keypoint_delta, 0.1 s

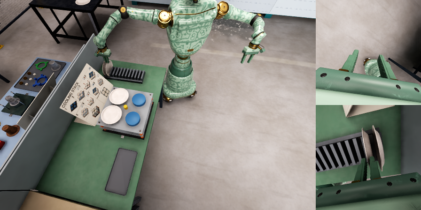R -481 979 1002, -1 100 -9, -98 0 18, 9. L 703 910 909, -5 96 -26, -98 -9 -16, 50. Base. Camera 1127, -2 87 49, 100 2 0

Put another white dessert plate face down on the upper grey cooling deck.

R500500500491501501509500498 L500500500500500500500500500 B500500500
